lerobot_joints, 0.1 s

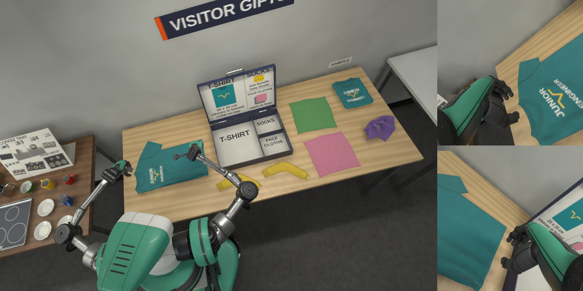R joints 74 53 -55 106 52 -81 45, 580 -213 965, 0 0 -100, 100 -1 0, 36, tips 15 21 124, 21 73 125, 4 72 126, -13 73 122, -28 75 109. L joints 93 57 -79 107 -120 73 -127, 576 209 966, 1 0 -100, -100 -1 -1, 36, tips 15 -21 124, 21 -72 125, 4 -72 125, -12 -73 122, -28 -74 109. Torso joints 220. Base. Camera -131 -415 2270, 48 4 -87, -20 -97 -16
{"right_j1.pos": 73.7, "right_j2.pos": 52.5, "right_j3.pos": -55.4, "right_j4.pos": 105.9, "right_j5.pos": 52.2, "right_j6.pos": -81.4, "right_j7.pos": 45.3, "right_grip.pos": 37, "right_thumb_x.pos": 14.8, "right_thumb_y.pos": 21.4, "right_thumb_z.pos": 124.5, "right_index_x.pos": 21.0, "right_index_y.pos": 72.5, "right_index_z.pos": 125.2, "right_middle_x.pos": 3.8, "right_middle_y.pos": 72.2, "right_middle_z.pos": 125.6, "right_ring_x.pos": -12.5, "right_ring_y.pos": 72.5, "right_ring_z.pos": 121.8, "right_little_x.pos": -28.0, "right_little_y.pos": 74.7, "right_little_z.pos": 109.1, "left_j1.pos": 93.0, "left_j2.pos": 57.4, "left_j3.pos": -79.1, "left_j4.pos": 107.0, "left_j5.pos": -120.2, "left_j6.pos": 72.5, "left_j7.pos": -127.3, "left_grip.pos": 37, "left_thumb_x.pos": 15.0, "left_thumb_y.pos": -21.5, "left_thumb_z.pos": 124.3, "left_index_x.pos": 20.6, "left_index_y.pos": -72.1, "left_index_z.pos": 125.1, "left_middle_x.pos": 4.0, "left_middle_y.pos": -72.4, "left_middle_z.pos": 124.9, "left_ring_x.pos": -12.5, "left_ring_y.pos": -72.6, "left_ring_z.pos": 121.7, "left_little_x.pos": -27.9, "left_little_y.pos": -74.4, "left_little_z.pos": 109.4, "t1.pos": 219.8, "forward.pos": 0.0, "left.pos": 0.0, "turn_left.pos": 0.0}

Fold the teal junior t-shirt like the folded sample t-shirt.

{"right_j1.pos": 73.6, "right_j2.pos": 52.5, "right_j3.pos": -55.4, "right_j4.pos": 105.9, "right_j5.pos": 52.1, "right_j6.pos": -81.3, "right_j7.pos": 45.3, "right_grip.pos": 40, "right_thumb_x.pos": 14.8, "right_thumb_y.pos": 19.4, "right_thumb_z.pos": 124.5, "right_index_x.pos": 21.0, "right_index_y.pos": 74.5, "right_index_z.pos": 125.2, "right_middle_x.pos": 3.8, "right_middle_y.pos": 74.2, "right_middle_z.pos": 125.6, "right_ring_x.pos": -12.5, "right_ring_y.pos": 75.5, "right_ring_z.pos": 121.8, "right_little_x.pos": -27.0, "right_little_y.pos": 76.7, "right_little_z.pos": 109.1, "left_j1.pos": 93.0, "left_j2.pos": 57.4, "left_j3.pos": -79.1, "left_j4.pos": 107.0, "left_j5.pos": -120.3, "left_j6.pos": 72.5, "left_j7.pos": -127.2, "left_grip.pos": 41, "left_thumb_x.pos": 15.0, "left_thumb_y.pos": -18.5, "left_thumb_z.pos": 124.3, "left_index_x.pos": 20.6, "left_index_y.pos": -75.1, "left_index_z.pos": 125.1, "left_middle_x.pos": 4.0, "left_middle_y.pos": -75.4, "left_middle_z.pos": 124.9, "left_ring_x.pos": -12.5, "left_ring_y.pos": -75.6, "left_ring_z.pos": 121.7, "left_little_x.pos": -27.9, "left_little_y.pos": -77.4, "left_little_z.pos": 109.4, "t1.pos": 219.8, "forward.pos": 0.2, "left.pos": 0.2, "turn_left.pos": 0.0}
